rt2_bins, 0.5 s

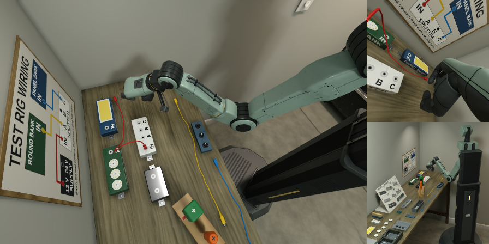R 647 284 119, 27 -23 -93, 79 61 8, 12, tips 22 35 129, 23 78 131, 8 52 89, -13 48 79. Base. Camera 240 547 738, 27 -41 -87, -79 -61 5

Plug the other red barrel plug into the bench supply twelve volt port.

0 123 136 128 128 128 130 229 128 128 128 128 128 128 128 128 128 128 128 128 129 128 127
